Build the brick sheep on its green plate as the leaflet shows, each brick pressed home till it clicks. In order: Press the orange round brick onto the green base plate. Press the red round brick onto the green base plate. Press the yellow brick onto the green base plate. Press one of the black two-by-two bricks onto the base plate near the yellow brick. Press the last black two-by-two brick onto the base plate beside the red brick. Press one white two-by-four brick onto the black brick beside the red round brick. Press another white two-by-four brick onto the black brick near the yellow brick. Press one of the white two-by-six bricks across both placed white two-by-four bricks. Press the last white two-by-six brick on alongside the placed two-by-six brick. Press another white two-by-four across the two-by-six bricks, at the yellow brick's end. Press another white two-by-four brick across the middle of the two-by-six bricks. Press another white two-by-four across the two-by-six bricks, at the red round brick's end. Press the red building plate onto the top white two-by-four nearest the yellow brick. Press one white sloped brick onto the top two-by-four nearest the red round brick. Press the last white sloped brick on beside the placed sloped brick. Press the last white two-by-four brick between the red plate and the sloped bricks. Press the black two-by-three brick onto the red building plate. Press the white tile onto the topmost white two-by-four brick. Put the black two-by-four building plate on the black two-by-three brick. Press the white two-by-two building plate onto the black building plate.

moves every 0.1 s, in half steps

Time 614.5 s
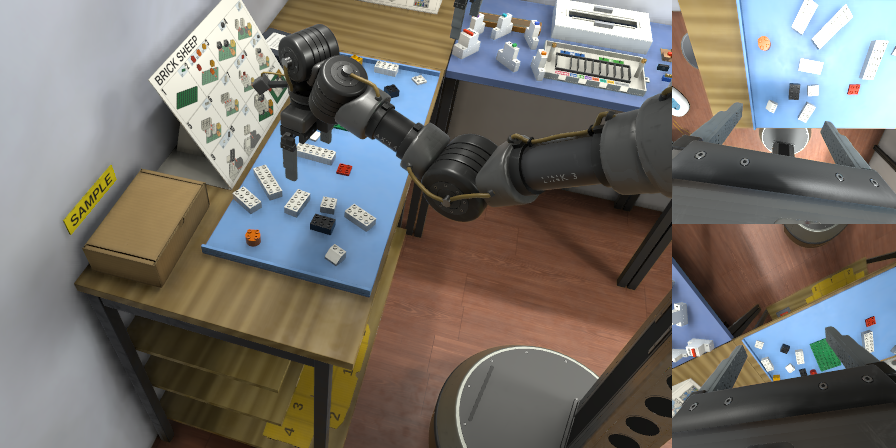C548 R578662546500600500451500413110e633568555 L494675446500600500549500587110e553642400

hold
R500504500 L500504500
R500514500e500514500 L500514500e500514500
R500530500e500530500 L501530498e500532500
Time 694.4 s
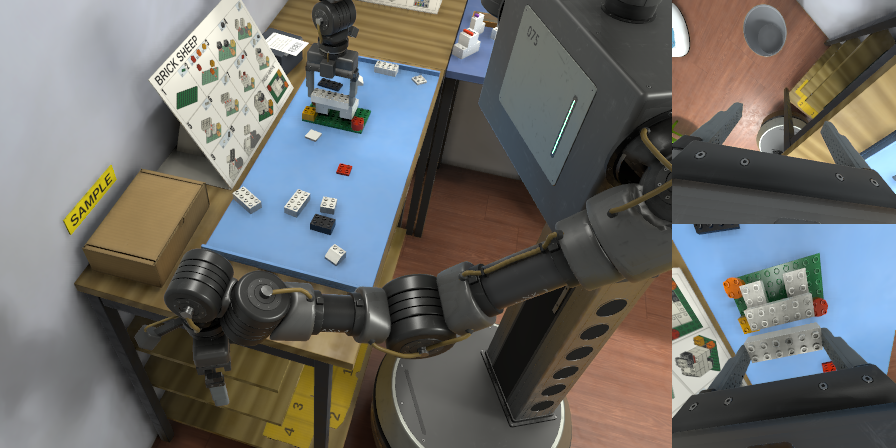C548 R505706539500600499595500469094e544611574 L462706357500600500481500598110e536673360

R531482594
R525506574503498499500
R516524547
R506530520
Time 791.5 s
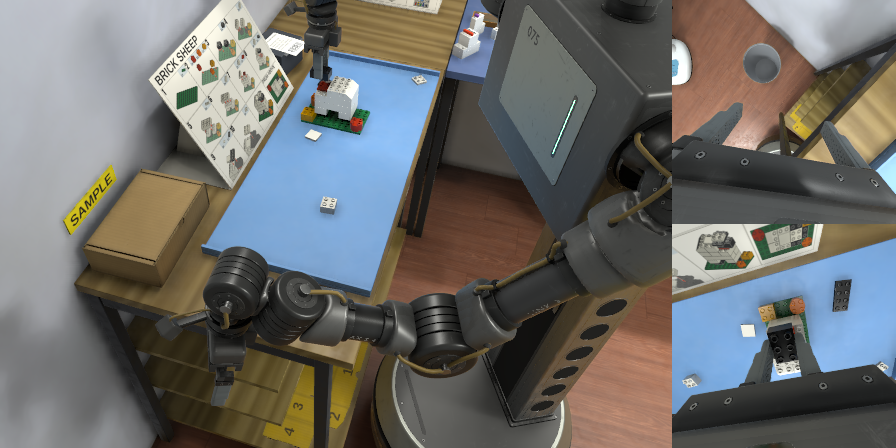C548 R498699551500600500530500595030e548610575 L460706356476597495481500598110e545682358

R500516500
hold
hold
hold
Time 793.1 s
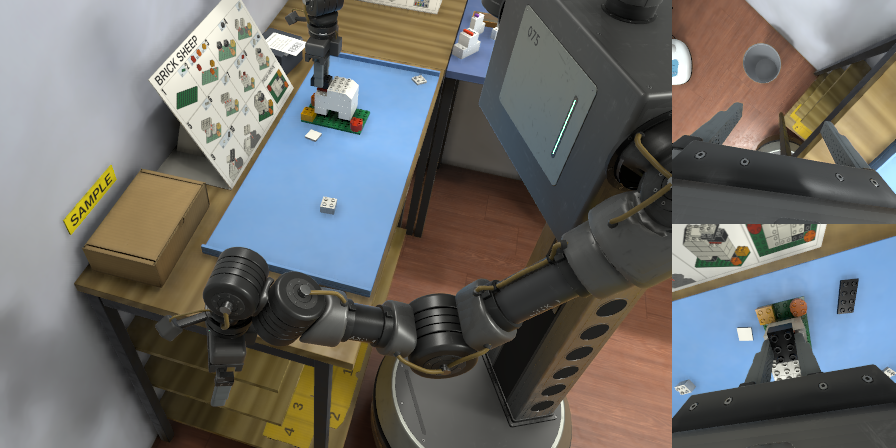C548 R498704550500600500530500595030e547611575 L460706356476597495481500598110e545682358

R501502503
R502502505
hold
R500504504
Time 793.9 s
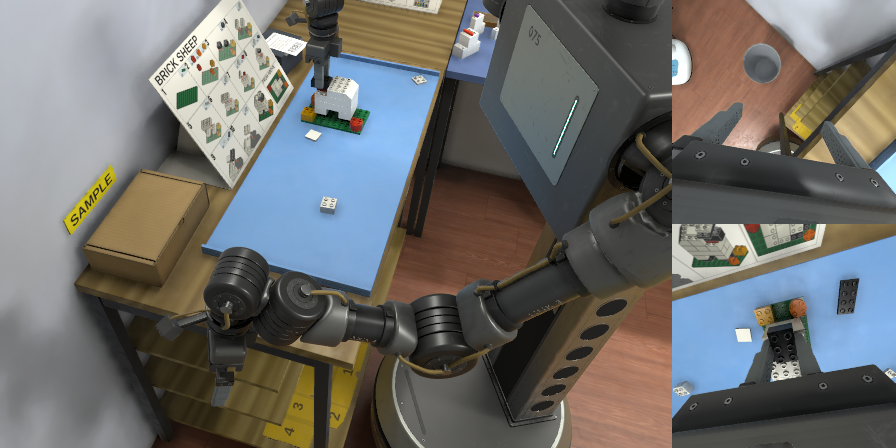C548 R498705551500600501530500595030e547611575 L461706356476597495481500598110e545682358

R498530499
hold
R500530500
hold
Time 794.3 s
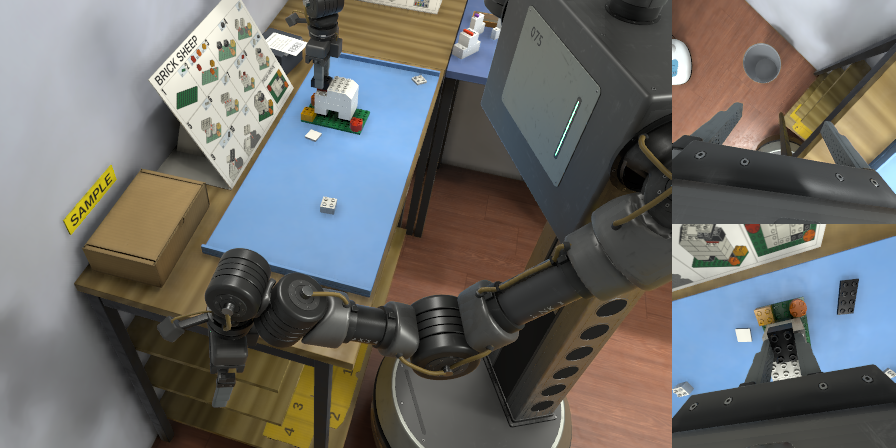C548 R498705551500600501530499595030e547611575 L461706356476597495481500598110e545682358

hold
R500518500
R500508500
R500502500
R498498499498500499512
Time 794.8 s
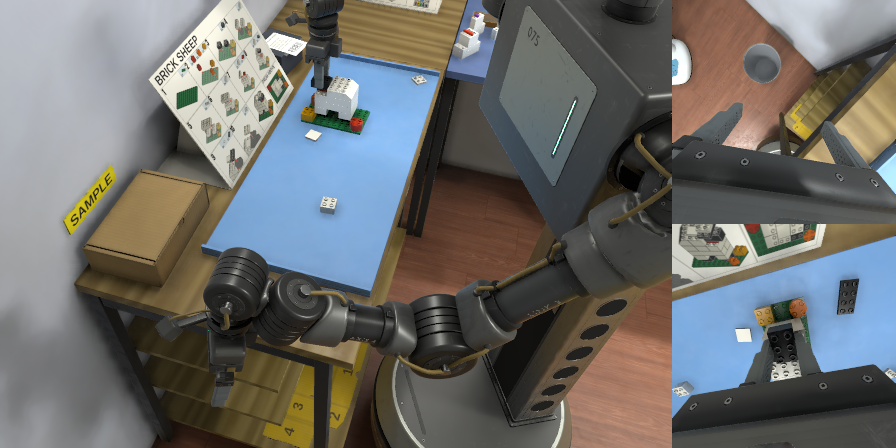C548 R498705551500600501530500595030e548611575 L460706356476597495481500598110e545682358

hold
hold
hold
R503496499
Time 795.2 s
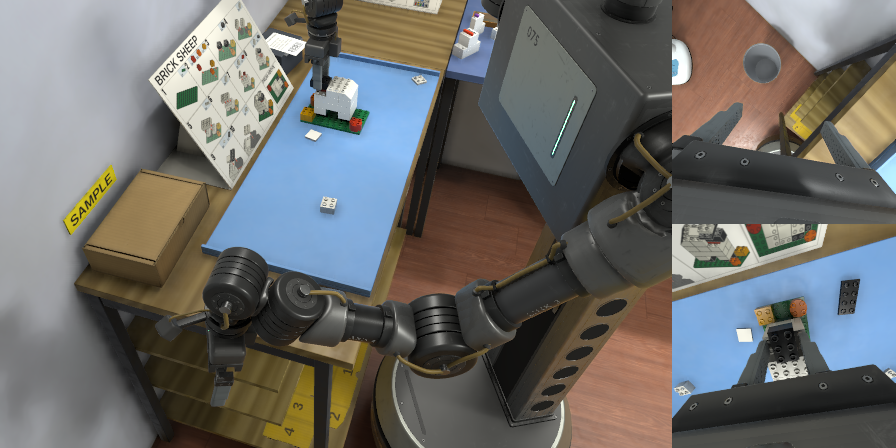C548 R498705550500600500530500595042e547611575 L460706356476597495481500598110e545682358

R503486499500498500500
R501474498500492500500
R497464492500480500500
R496462485500470500500
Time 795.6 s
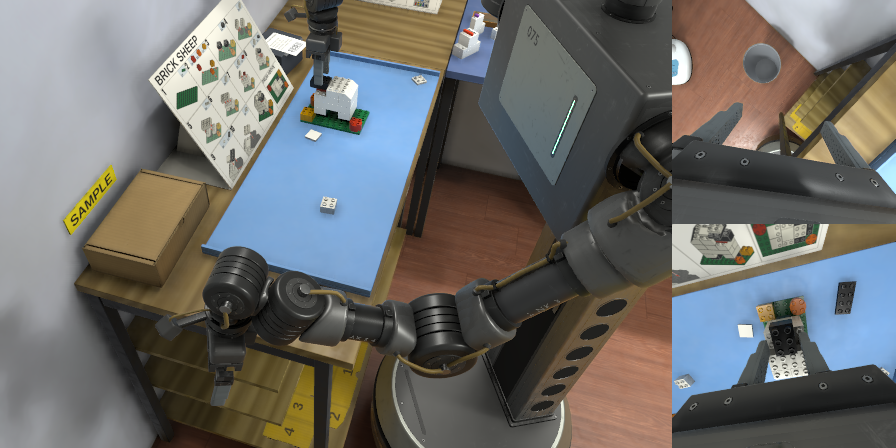C548 R498700550500600500525500597042e548610575 L460706356476597495481500598110e545682358

R496472476500464500500
R495484469500460500503
R495496464500460500500e476490491 Le498500499
R493504464500460500500
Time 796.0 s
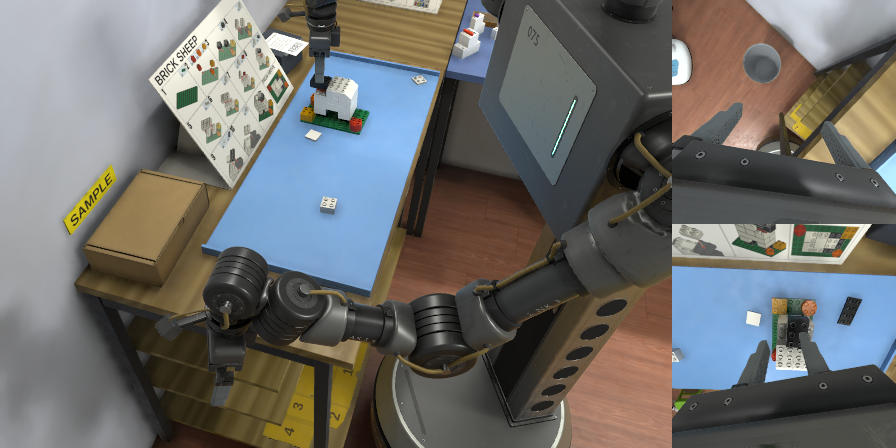C548 R497697545500600500499500600045e546609574 L460706356476597495481500598110e545682358

R492510465500460500500
R493516468500462500500
R495522469500462500500
R496524471500462500500
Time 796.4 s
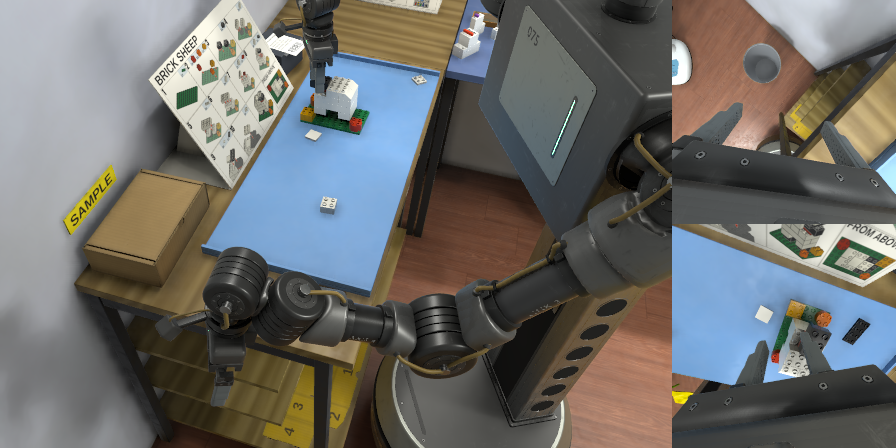C548 R496699538500600500472500596045e540609572 L460706356476597495481500598110e545682358

R495526473500460500500
R496528476500460500500
R497530479500462500500
R498532481500462500500
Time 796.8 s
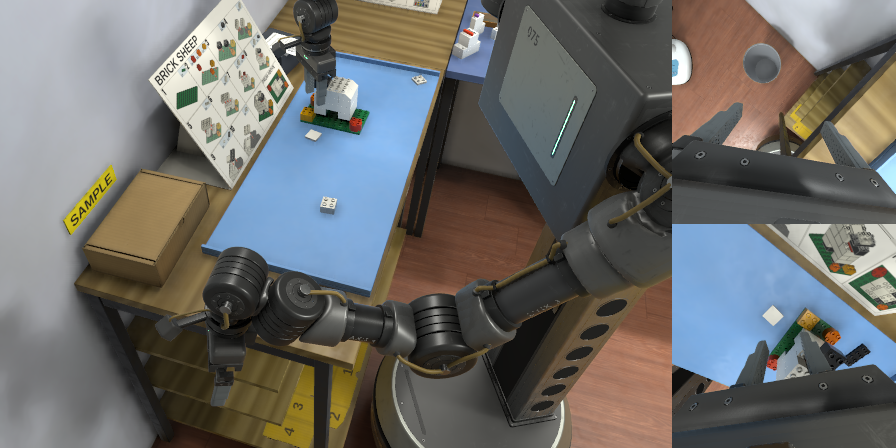C548 R495704534500600500450500587045e535610569 L460706356476597495481500598110e545682358

R495534482498460499500
R497534483498460499500
R497532483500462500500
R497534483499462502500e478508485
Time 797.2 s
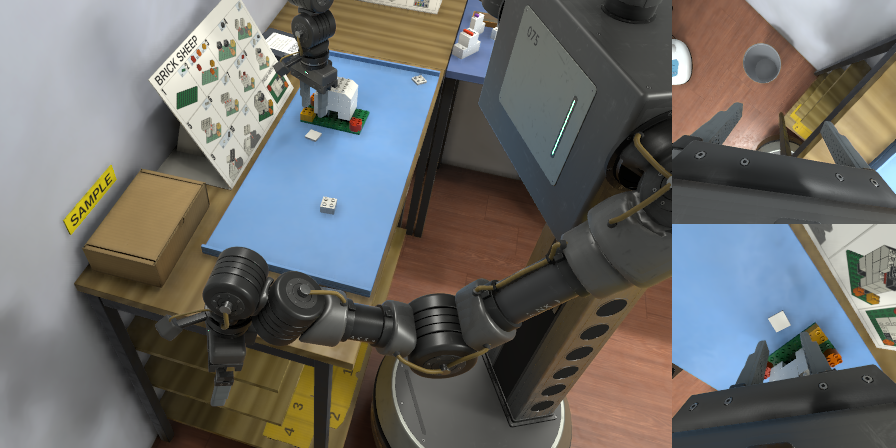C548 R494712530500600500427500568045e531612567 L460706356476597495481500598110e545682358

R498538486499464502500e480508486
R498540490500466500500
R501536494500478500500
R499528497500488500500
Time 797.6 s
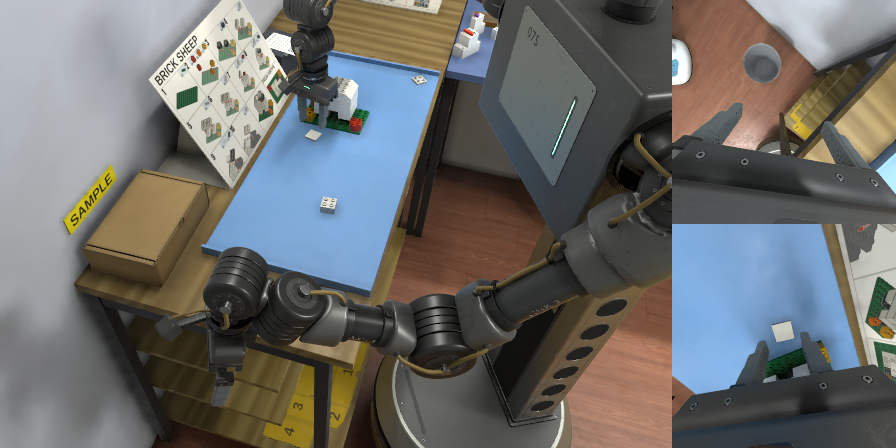C548 R493719528500600500413500550045e527614564 L460706356476597495481500598110e545682358

hold
R500504500
hold
hold
R502508501
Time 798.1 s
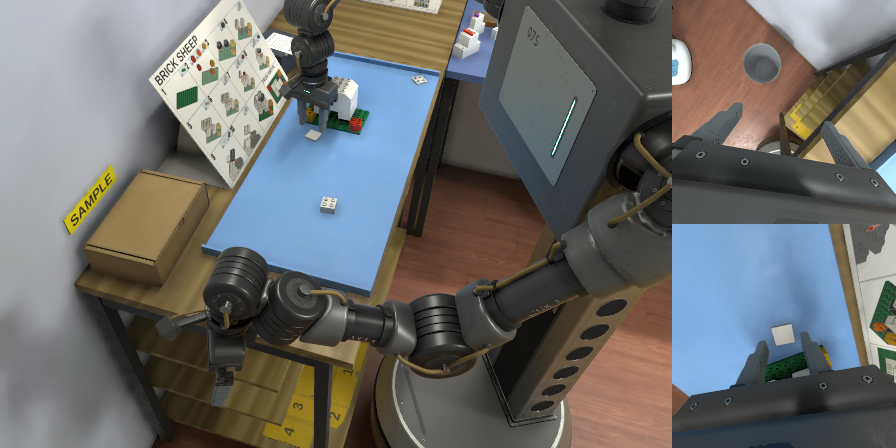C548 R493721528500600500413500549045e527615563 L460706356476597495481500598110e545682358

R502518501
R502526501
R502530501
R500526500
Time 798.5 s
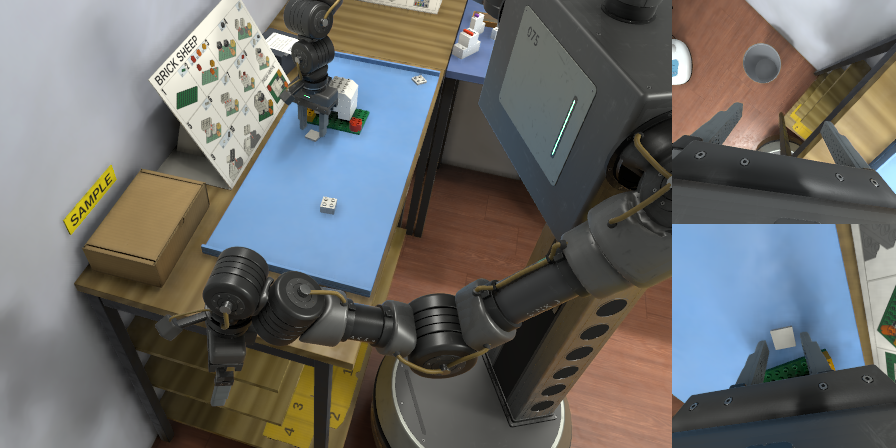C548 R494726528500600500413500549045e526617563 L460706356476597495481500598110e545682358

R500518500
R500508500
hold
hold
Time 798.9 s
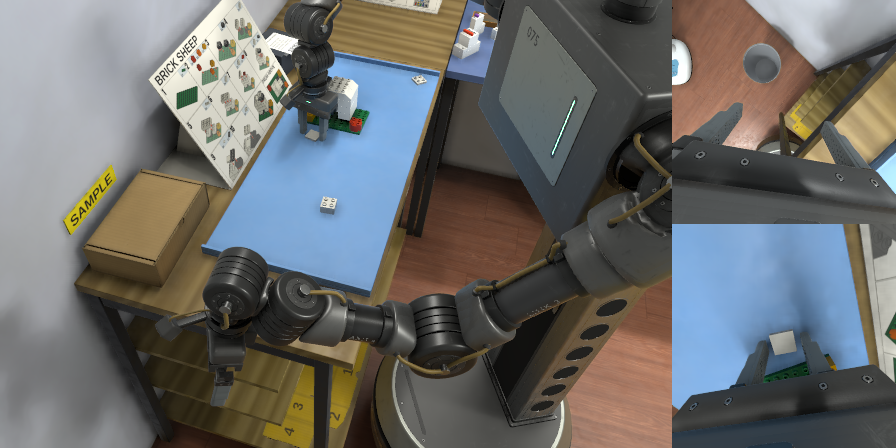C548 R494728528500600500413500549045e525619562 L460706356476597495481500598110e545682358

hold
R500500500500500500460
R500500500500500500460
R500500500500500500460
R500500500500500500466
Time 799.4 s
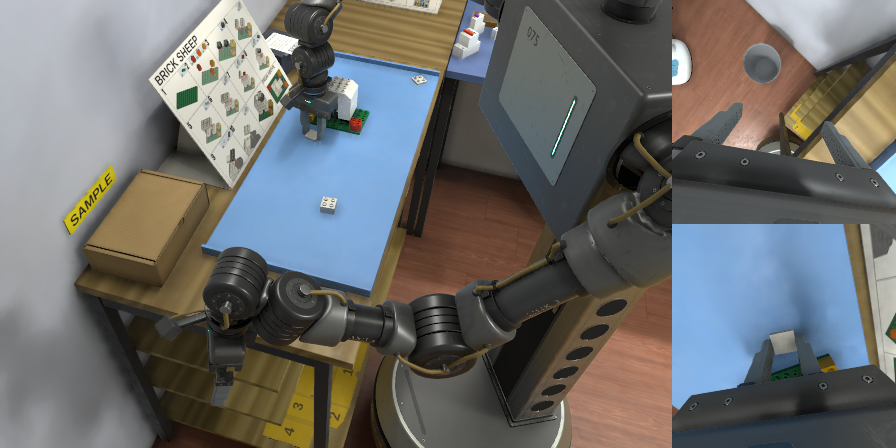C548 R494728528500600500413500549031e525619562 L460706356476597495481500598110e545682358

hold
hold
R501492498
R500478500500504500500
R501464503500512500500
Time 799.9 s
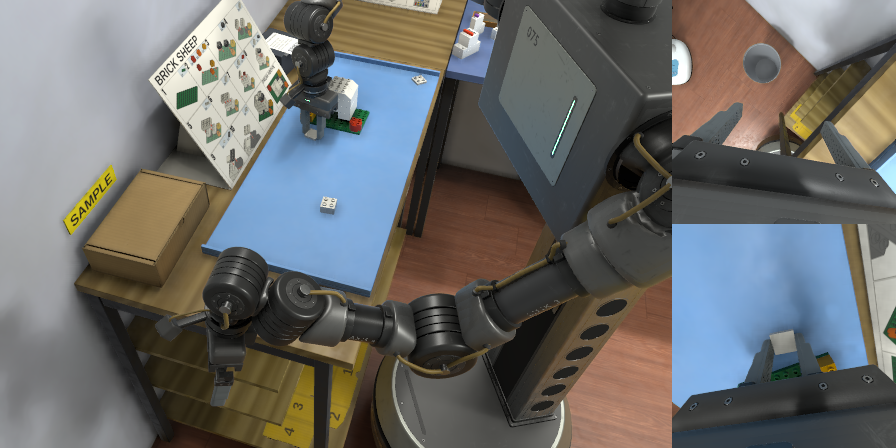C548 R494727528500600500413500549031e526618563 L460706356476597495481500598110e545682358

R505454504500526500500
R506452505500536500500
R508454511500540500500
R509458513500542500500
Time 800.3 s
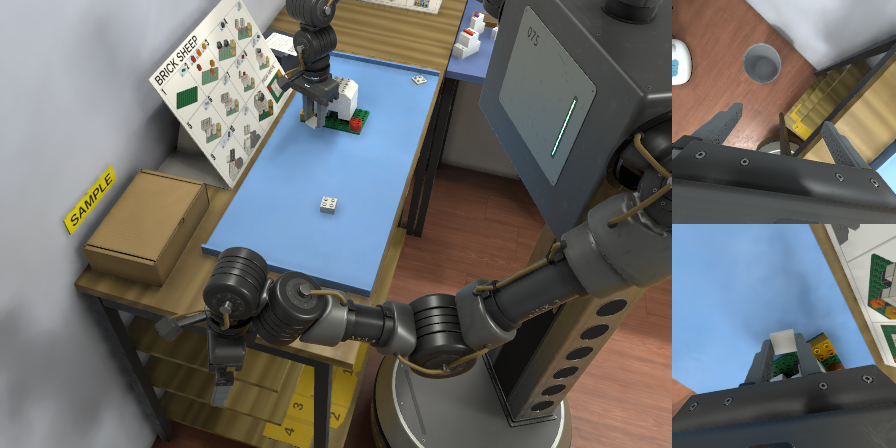C548 R495718529500600500425500567031e530614566 L460706356476597495481500598110e545682358

R509458513500542500500
R510458511500540500500
R510458511500540500500
R510458511500542500500
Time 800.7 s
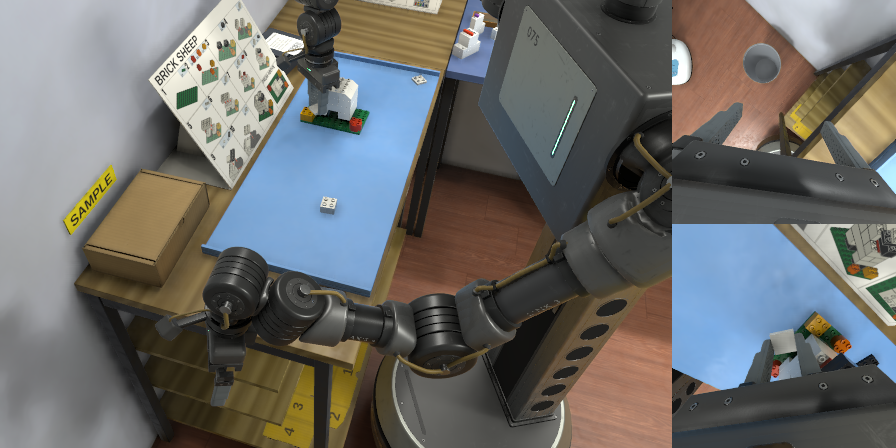C548 R497709532499600500447500585031e535612569 L460706356476597495481500598110e545682358

R509460513501542498500
R507460512501540498500
R508460511500538500500
R511466514500536500500
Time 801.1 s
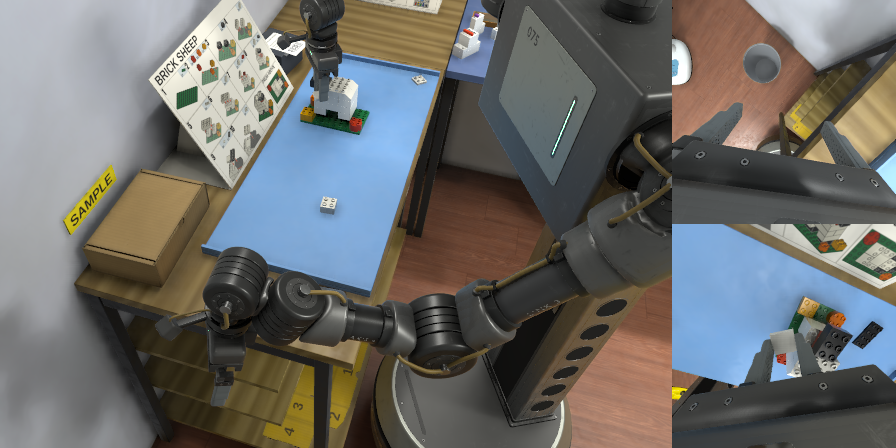C548 R498701534500600500472500596031e540610572 L460706356476597495481500598110e545682358

R515476520500534500500
R519486526500534500500
R523490531500536500500
R526490534501540498500
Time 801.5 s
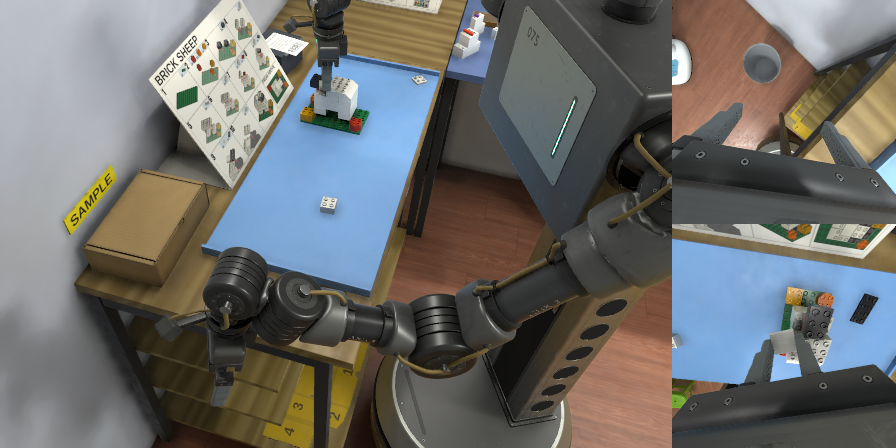C548 R502698539499600500496500600031e546610575 L460706356476597495481500598110e545682358

R527488532501540498500
R525492532500540500500
R524502533500536500500
R520514527500528500500
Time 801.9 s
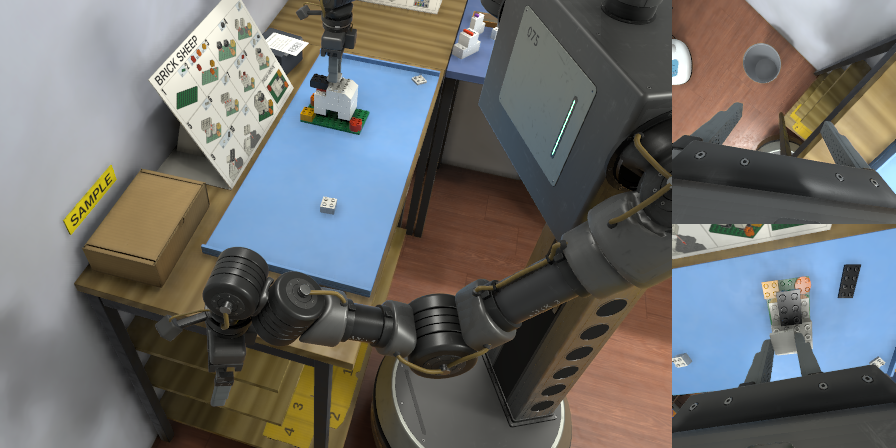C548 R507696545500600500523500597031e554610577 L460706356476597495481500598110e545682358

R510522516500516500500
R505520504
R500510500
hold
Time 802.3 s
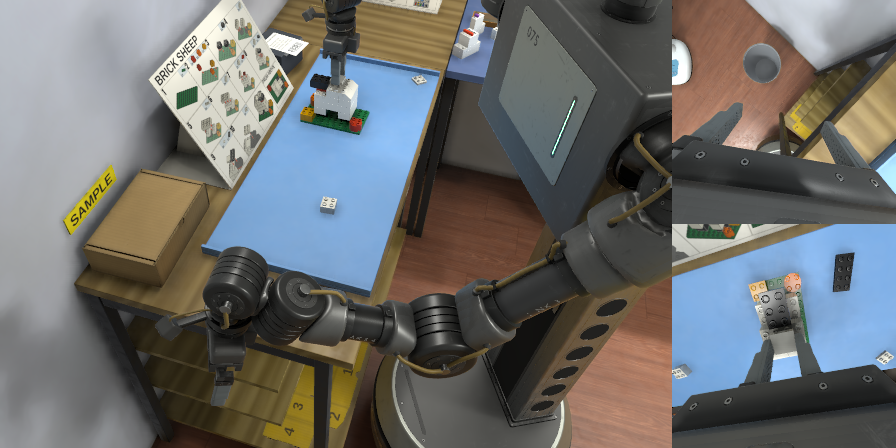C548 R508700547500600500530500595031e556611578 L460706356476597495481500598110e545682358

hold
hold
R498502499
R496506498
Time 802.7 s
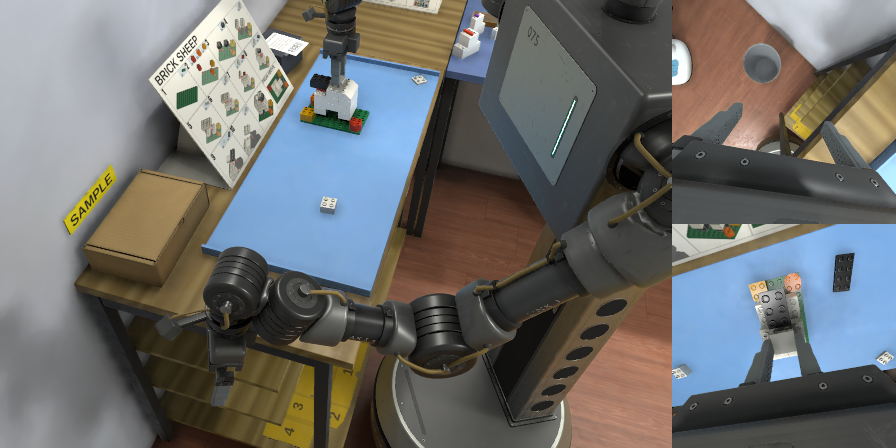C548 R508700547500600500530500595031e556611578 L460706356476597495481500598110e545682358

R496508498
R498508499
R498506499
R500506500
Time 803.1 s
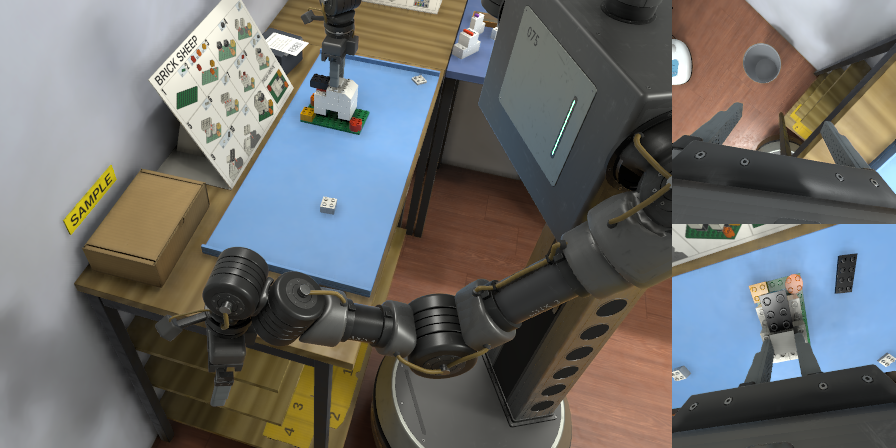C548 R508701547500600500530500595031e555611578 L460706356476597495481500598110e545682358

R500504500
hold
hold
R501504503
R500504504
